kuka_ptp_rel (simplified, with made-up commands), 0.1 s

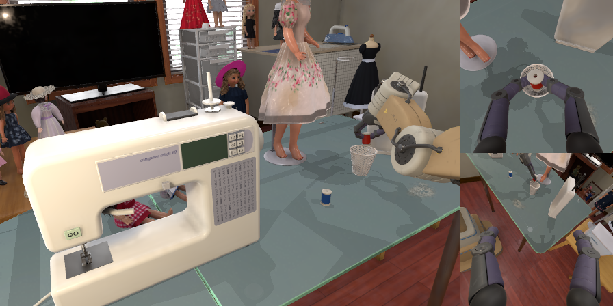R joints 77 119 -50 118 -54 49 149, 294 -441 1136, 58 57 -58, 80 -55 25, 126, tips 0 -74 146, 0 74 147. L joints 60 -14 -26 55 -34 -67 130, 616 -33 940, 58 -31 -76, -47 -89 0, 12, tips 0 14 146, 0 -14 147. Torso joints 472. Camera -41 716 1299, 84 -36 -40, -41 -91 -4

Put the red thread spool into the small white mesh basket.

L: PTP_REL {A1 -0.11, A2 0.10, A3 -0.95, A4 -1.15, A5 1.18, A6 1.40, A7 -0.51}
L: GRIP(0.0)
